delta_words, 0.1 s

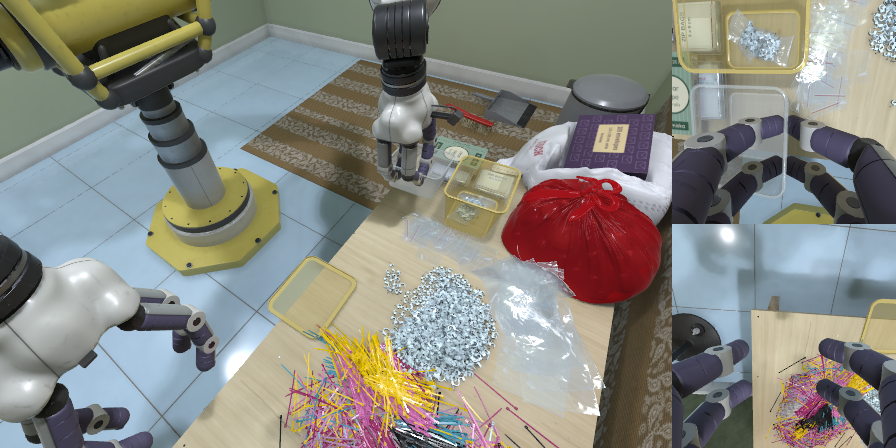R -281 475 117, 16 98 -8, 51 -1 86, 88, tips 30 -57 234, 29 57 235, -29 57 235, -29 -57 235. L 141 556 619, 14 99 4, -52 11 -85, 0, tips 30 11 233, 29 -10 233, -29 -10 233, -29 10 233. Camera 1080, -6 77 64, 100 7 0

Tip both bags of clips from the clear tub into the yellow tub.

R up 1 tipnear 1 open 1t500499500i500500500m500500500r500500500 L right 4 down 27 near 3 tipaway 2 tipright 2t501474486i499534482m499541475r499463480
